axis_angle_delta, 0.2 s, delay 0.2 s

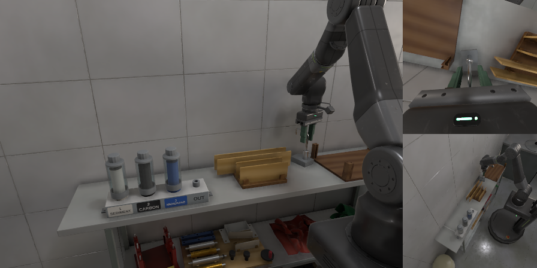R 568 -128 117, 0 0 -100, -34 94 0, 36. Base. Camera -279 491 500, 92 -18 -34, -20 -98 -3

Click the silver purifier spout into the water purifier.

position: 0.0 0.0 -2.7; rotation: -0.08 -0.99 -0.08 0.1
base: 0.0 0.0 0.0
